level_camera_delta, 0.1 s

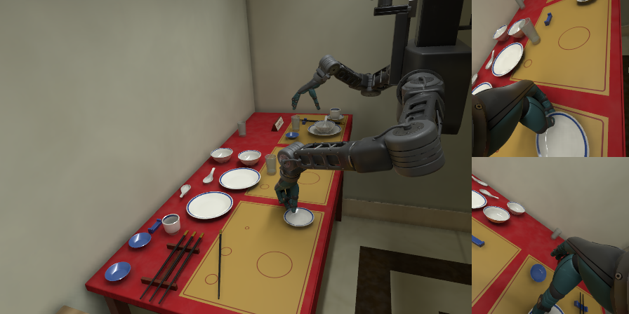R 291 498 1502, 0 100 0, -93 0 38, 96, tips 15 -12 123, 21 106 124, 4 106 125, -13 107 122. L 127 657 902, 13 94 -32, 38 -35 -86, 0, tips 12 -42 122, 21 -56 125, 7 -56 126, -10 -43 56. Base. Camera 1435, -5 44 90, 99 11 0

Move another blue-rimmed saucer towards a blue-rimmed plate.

R500500500t500500500 L499500500501500498506t499505500i498495500m500495500r500500500 B500500500
